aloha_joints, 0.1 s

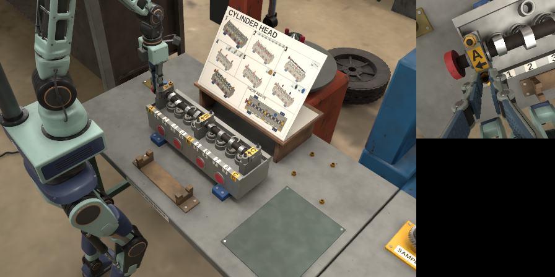R joints 15 12 19 129 -6 39 -166, 383 16 218, 0 0 -100, -9 -100 0, 13. Torso joints 427. Base. Camera -246 -980 1120, 46 53 -71, 75 -66 0
[0.261, 0.212, 0.331, 2.259, -0.108, 0.682, -2.900, 0.09, 0.427, 0.000, 0.000, 0.000]

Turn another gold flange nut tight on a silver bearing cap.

[0.235, 0.210, 0.304, 2.259, -0.099, 0.681, -2.742, 0.00, 0.427, 0.000, 0.000, 0.000]
